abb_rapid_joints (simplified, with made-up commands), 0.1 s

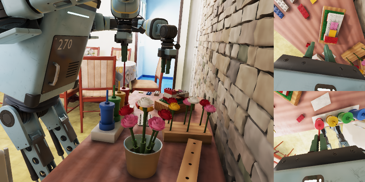R joints 127 -10 -97 98 -73 78 -75, 294 134 280, 1 -1 -100, 1 -100 1, 6. L joints 114 56 -103 104 91 -82 85, 478 312 210, 0 1 -100, 62 -79 -1, 32. Torso joints 469. Base. Camera 549 -764 381, -20 94 -26, 98 22 4
T_ROB_R: MoveAbsJ [127.1,-10.5,-97.3,98.3,-73.0,77.6,-74.7], v10, fine, tool0;
T_ROB_R: g_MoveTo 6.0;
T_ROB_L: MoveAbsJ [114.3,56.4,-102.9,103.9,91.0,-81.8,85.4], v10, fine, tool0;
T_ROB_L: g_MoveTo 32.3;
Set_torso [468.7];
Set_base [0.0,0.0,0.0];

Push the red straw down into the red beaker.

T_ROB_R: MoveAbsJ [126.3,-10.7,-98.3,98.6,-74.0,76.8,-74.3], v60, fine, tool0;
T_ROB_R: g_MoveTo 6.3;
